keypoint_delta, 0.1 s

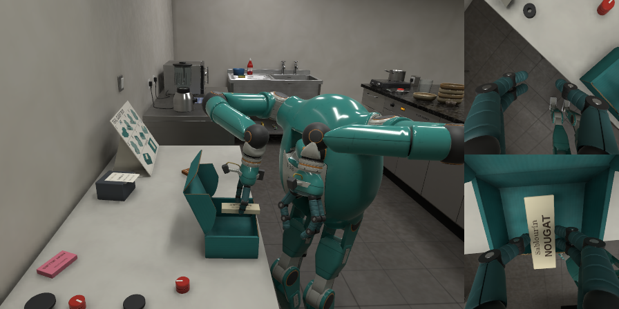R 40 523 916, -16 99 0, 0 0 100, 35, tips 0 -25 145, 12 26 147, -12 27 146. L 172 465 709, -18 94 -28, -69 8 72, 44, tips 0 31 145, 12 -29 147, -12 -30 146. Base. Camera 636, 1 36 93, 100 -2 0

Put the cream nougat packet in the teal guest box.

R489514501499500515499500486t500515495i500484495m500491498 L500500500497500503503499497t500500501i500499500m500500500 B500500500
